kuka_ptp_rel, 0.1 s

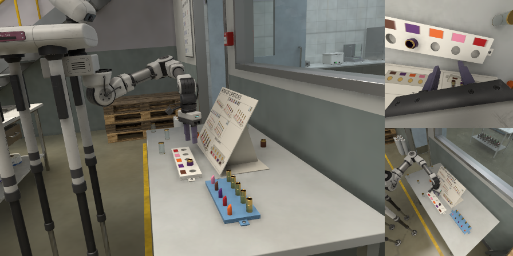R joints -30 105 95 120 79 78 69, 607 -211 86, 1 0 -100, -40 92 -1, 44. Torso joints 652. Base. Camera 436 -1405 459, 14 95 -26, 98 -17 -7

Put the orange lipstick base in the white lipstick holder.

PTP_REL {A1 -3.58, A2 0.05, A3 -0.44, A4 0.64, A5 -0.23, A6 0.31, A7 3.16}
